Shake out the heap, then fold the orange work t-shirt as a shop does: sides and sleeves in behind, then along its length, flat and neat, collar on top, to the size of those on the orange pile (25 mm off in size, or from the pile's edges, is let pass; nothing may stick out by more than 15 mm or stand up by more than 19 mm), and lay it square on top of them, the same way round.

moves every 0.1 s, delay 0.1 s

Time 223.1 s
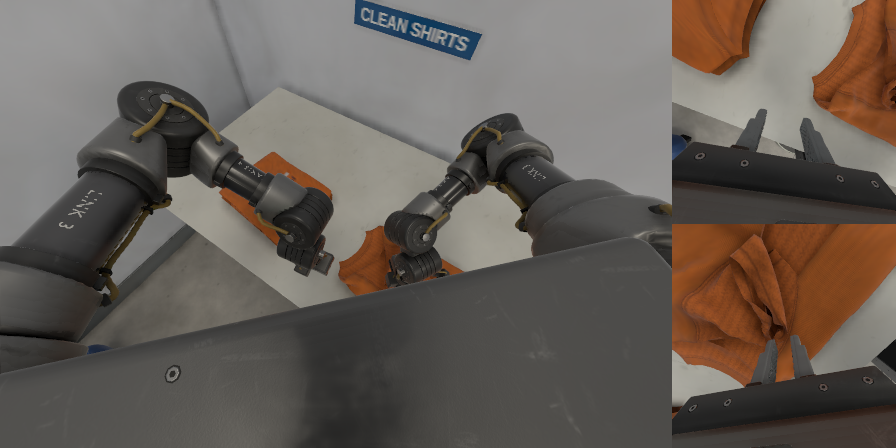C562 R545678293500600500511500401020e582587338 L485659305502598518591506459048e439560321 E488562

R503513501500510500500e520515488
R502513500500506500500e514512490
R500513500e508509493
R500513500e507508494
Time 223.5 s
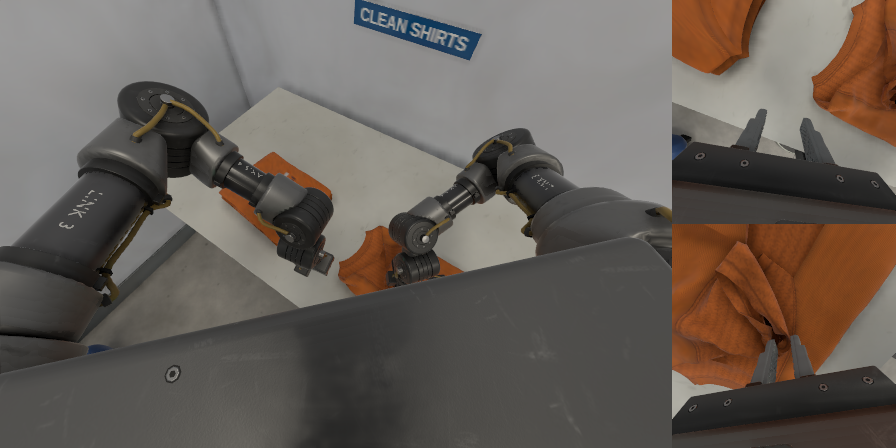C562 R545683293501600500501500400020e587592334 L485659305502598518591506459048e439560321 E488562

R500511500
R500507500
R500503500
hold
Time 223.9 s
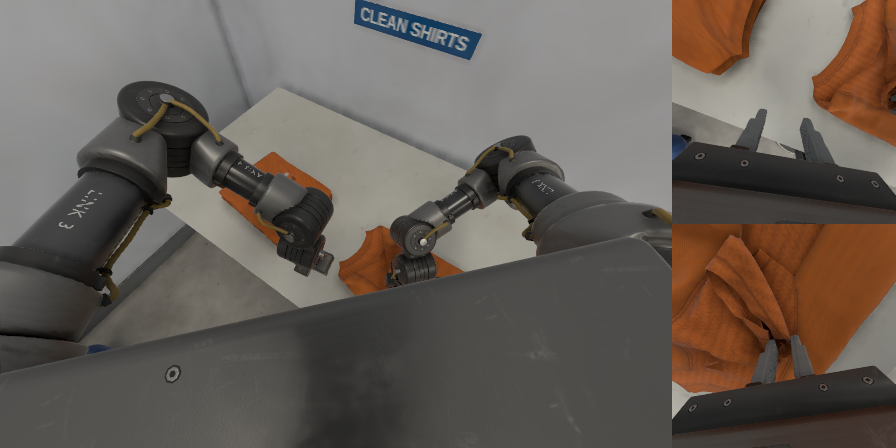C562 R546686293501600500501500400020e589594333 L485659305502598518591506459048e439560321 E488562

hold
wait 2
R500500500500500500490
hold
hold
